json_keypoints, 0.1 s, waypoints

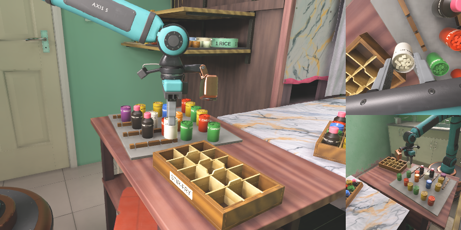R 655 -265 110, 0 0 -100, 37 93 0, 40. Camera 332 -891 347, 44 84 -31, 89 -46 2
{"arm": {"points": [654.9, -264.7, 229.8, 643.9, -292.3, 109.7, 665.9, -236.9, 109.8]}}

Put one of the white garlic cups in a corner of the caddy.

{"arm": {"points": [643.8, -287.8, 248.3, 642.6, -315.5, 128.3, 644.7, -259.8, 128.4]}}
